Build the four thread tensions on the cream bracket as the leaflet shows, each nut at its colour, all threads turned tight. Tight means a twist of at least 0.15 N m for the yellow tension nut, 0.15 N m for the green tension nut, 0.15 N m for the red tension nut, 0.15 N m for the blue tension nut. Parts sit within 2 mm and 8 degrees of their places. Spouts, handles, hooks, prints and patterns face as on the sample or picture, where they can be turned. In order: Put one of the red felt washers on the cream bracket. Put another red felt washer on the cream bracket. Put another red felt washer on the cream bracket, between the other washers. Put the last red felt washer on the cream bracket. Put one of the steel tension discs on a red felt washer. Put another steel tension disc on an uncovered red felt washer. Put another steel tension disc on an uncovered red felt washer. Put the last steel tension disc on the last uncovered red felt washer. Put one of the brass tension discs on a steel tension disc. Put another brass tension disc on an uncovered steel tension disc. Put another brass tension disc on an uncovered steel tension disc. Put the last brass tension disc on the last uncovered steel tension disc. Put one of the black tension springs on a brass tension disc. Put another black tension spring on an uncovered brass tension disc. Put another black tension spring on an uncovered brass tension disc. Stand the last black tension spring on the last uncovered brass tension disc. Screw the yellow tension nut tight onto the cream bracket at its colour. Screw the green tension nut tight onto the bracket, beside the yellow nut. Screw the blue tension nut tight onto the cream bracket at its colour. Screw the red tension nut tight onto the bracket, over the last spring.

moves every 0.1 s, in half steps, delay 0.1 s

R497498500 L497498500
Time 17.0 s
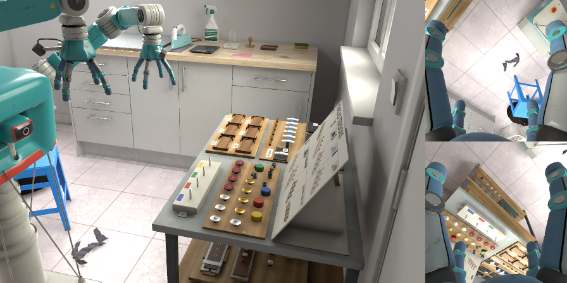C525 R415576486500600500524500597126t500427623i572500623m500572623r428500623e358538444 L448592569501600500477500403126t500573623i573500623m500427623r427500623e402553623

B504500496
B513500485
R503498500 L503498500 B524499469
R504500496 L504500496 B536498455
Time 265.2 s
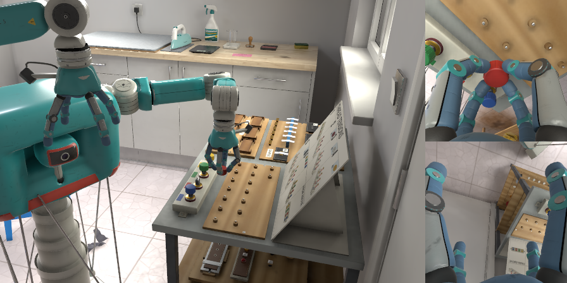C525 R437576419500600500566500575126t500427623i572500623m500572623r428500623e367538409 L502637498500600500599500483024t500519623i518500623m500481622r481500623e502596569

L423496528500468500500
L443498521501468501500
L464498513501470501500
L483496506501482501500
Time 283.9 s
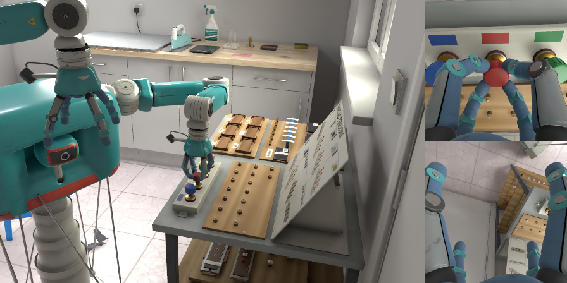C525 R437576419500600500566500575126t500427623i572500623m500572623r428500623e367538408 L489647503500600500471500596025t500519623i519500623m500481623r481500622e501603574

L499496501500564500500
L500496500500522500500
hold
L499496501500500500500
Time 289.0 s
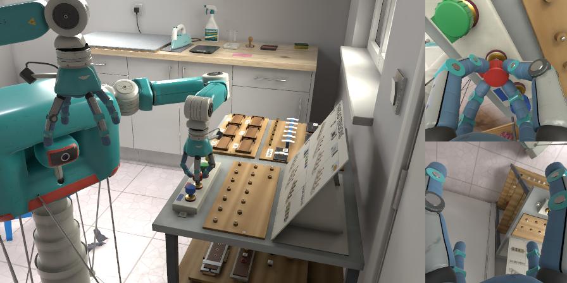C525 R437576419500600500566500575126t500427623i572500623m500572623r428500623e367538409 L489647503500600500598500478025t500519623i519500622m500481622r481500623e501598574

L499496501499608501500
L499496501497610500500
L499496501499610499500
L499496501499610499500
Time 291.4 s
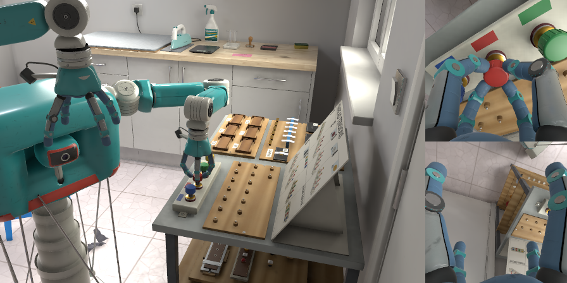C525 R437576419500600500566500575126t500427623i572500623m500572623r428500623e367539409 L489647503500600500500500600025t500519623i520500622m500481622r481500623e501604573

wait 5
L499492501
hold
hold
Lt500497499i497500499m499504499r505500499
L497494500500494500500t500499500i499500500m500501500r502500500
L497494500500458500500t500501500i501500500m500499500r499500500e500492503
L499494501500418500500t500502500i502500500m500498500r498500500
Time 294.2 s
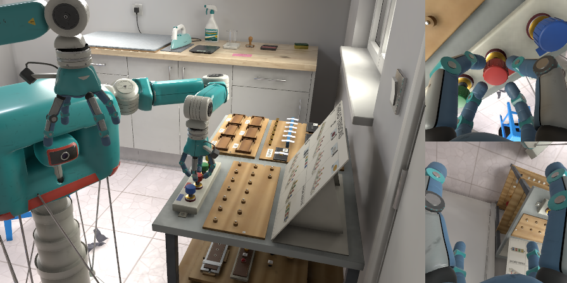C525 R437576419500600500566500575126t500427623i572500623m500572623r428500623e367538409 L489646503500600500504500400035t500525623i525500623m500476623r475500623e501600574

L499498501503396500500e500488500
L499498501503396500500
L500496500501394499500
L499498501501394499500
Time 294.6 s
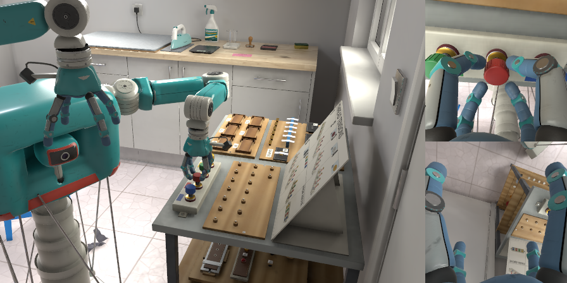C525 R437576419500600500566500575126t500427623i572500623m500572623r428500623e367538409 L489646503500600500574501432035t500525623i525500623m500476623r475500623e501598574

L499498501501396499500
L499498501500396500500
L499496501500396500500
L499498501503394500500
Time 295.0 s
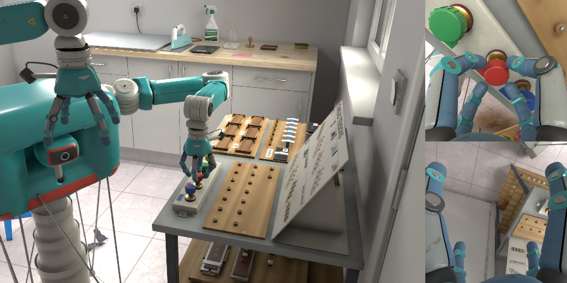C525 R437576419500600500566500575126t500427623i572500623m500572623r428500623e367538409 L489646503500600500600500505035t500525623i525500623m500476623r475500623e500598574

L500498500503394500500
L500498500501402499500
L499496501500440500500
L497496500500478500500
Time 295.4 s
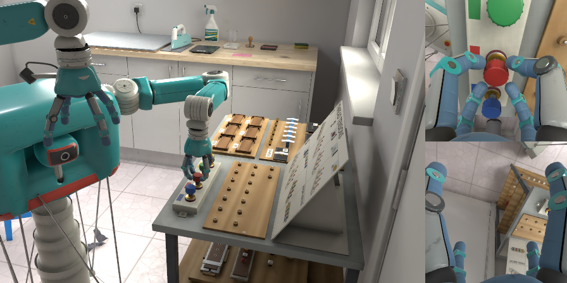C525 R437576419500600500566500575126t500427623i572500623m500572623r428500623e367538409 L489647503500600500571500570035t500525623i525500623m500476623r475500623e501598574

hold
hold
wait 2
L499500501
hold
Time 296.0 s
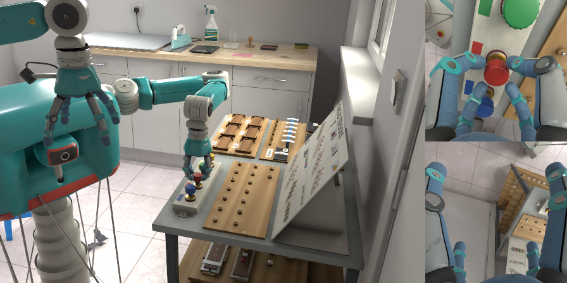C525 R437576419500600500566500575126t500427623i572500623m500572623r428500623e367538409 L489646503500600500568500573035t500525623i525500623m500476623r475500623e501598574

hold
hold
Lt500492500i492500500m500505500r508500500
Lt500490500i490500500r510500500
Lt500495500i495500500m500505500r505500500
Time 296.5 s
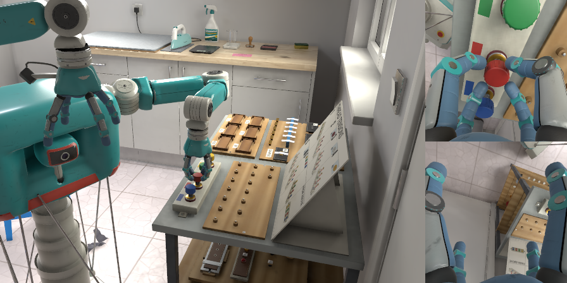C525 R437576419500600500566500575126t500427623i572500623m500572623r428500623e367538409 L489647503500600500568500573028t500520623i520500623m500478623r479500624e501598574

L500498500500508500500t500501500i494500500m500505500r501500500
L499498499499544501500t500498499i497500499m500502499r504500498
L499498501499580501500t500492497i489500495m500509496r512500495
L499498501499598499500t500487495i484500492m500513494r517500493e500496503
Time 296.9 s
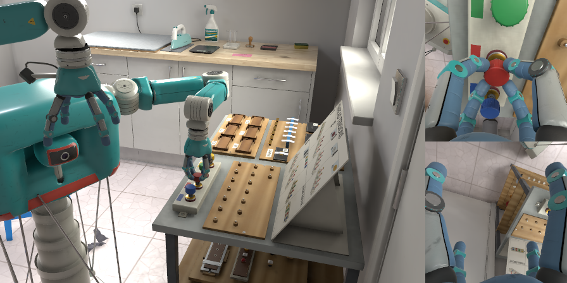C525 R437576419500600500566500575126t500427623i572500623m500572623r428500623e367538409 L489647503499600500588500548025t500519623i519500624m500481623r480500623e501598574

L499498501499602499500m500513494r516500493
L499496501497604500500
L499498501499604501500
L497498500499602501500
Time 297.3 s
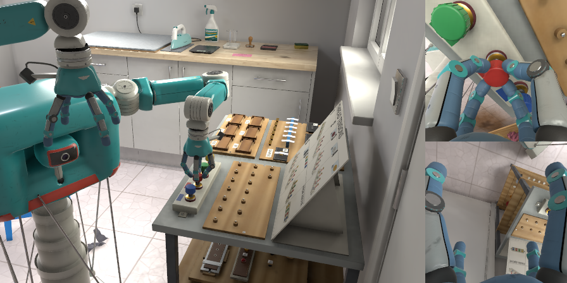C525 R437576419500600500566500575126t500427623i572500623m500572623r428500623e367538409 L489647503500600500596500473023t500518623i518500623m500481623r481500623e501598574

L497496500499602499500
L499496501497602500500i484501492m500513493r516501492
L499496501499602501500i485501493m500512494r515501493
L497496500500602500500i485501493r515501493
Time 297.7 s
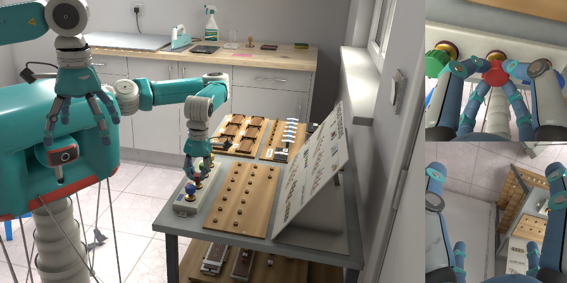C525 R437576419500600500566500575126t500427623i572500623m500572623r428500623e367538409 L489647503499600500551500414023t500518623i518500623m500482623r481500623e501600574

L497496500499604499500i485501493r515501493
L499496501497604500500e499496501
L499496501499602501500
L499496501499602501500
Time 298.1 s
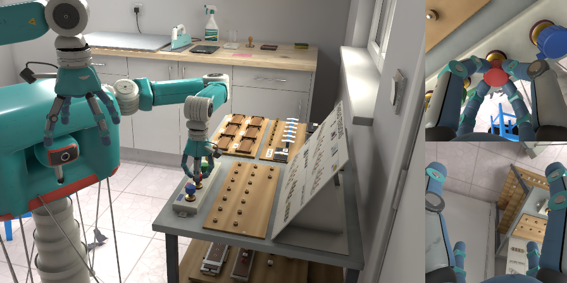C525 R437576419500600500566500575126t500427623i572500623m500572623r428500623e367538409 L489647503500600500476500403023t500518623i518500623m500481623r481500623e501600574

L499496501497604500500t500488494i484501492m500513494r516501492
L499496501497602500500i484501492r516501492
L499496501500602500500i484501492r516501492
L499496501500602500500i484502492r516502492
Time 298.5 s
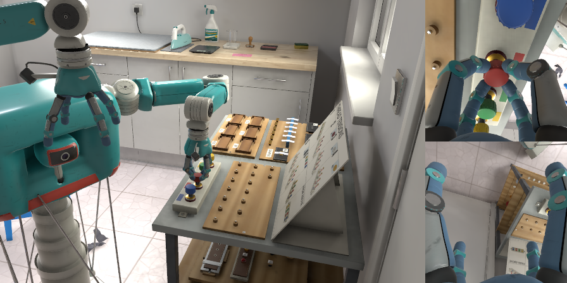C525 R437576419500600500566500575126t500427623i572500623m500572623r428500623e367538409 L489647503500600500415500448023t500518623i518500623m500481623r481500623e501601574

L499496501497602500500i484502492r516502493
L499496501497604500500i484502492r516502492
L499496501500604500500i484502492r516502492
L499496501500602500500i483502491m500514493r517502492e501498501
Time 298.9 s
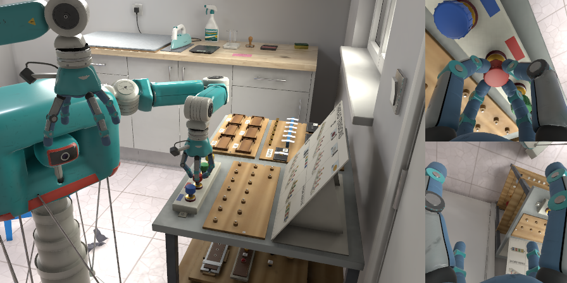C525 R437576419500600500566500575126t500427623i572500623m500572623r428500623e367538409 L489647503500600500402500522023t500518623i518500623m500481623r481500623e501603573

L499496501497602500500t500486493i481502490m500516492r519502490
L499496501497604500500t500485492i479502488m500518491r521502489
L499496501500598500500i479502488r521502489
L499496501500560500500i479502489r520502490
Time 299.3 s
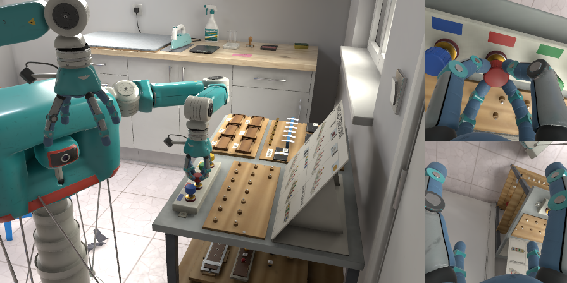C525 R437576419500600500566500575126t500427623i572500623m500572623r428500623e367539409 L489647503500600500444500583023t500518623i518500623m500481622r481500623e501603573

L499496501500522500500t500486493i480502489r520502489
Li480502489r521502489
Li480502489r520502489
Lt500489495i484502492m500513494r516502493
Lt500496498i494501498m500505498r506501498
Lt500501500i501500500m500499500r499500500
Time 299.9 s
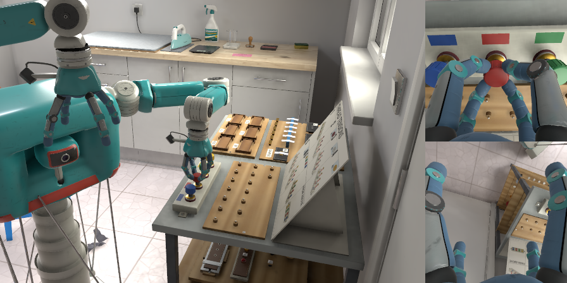C525 R437576419500600500566500575126t500427623i572500623m500572623r428500623e367539409 L489647503500600500451500587023t500518623i518500623m500481623r481500623e501603573

Lt500502500i502500500m500498500r498500500
L499494501t500503500i503500500m500497500r497500500
L499478501t500504500i504500500m500496500r496500500
L499460501t500512500i512500500m500488500r489500500
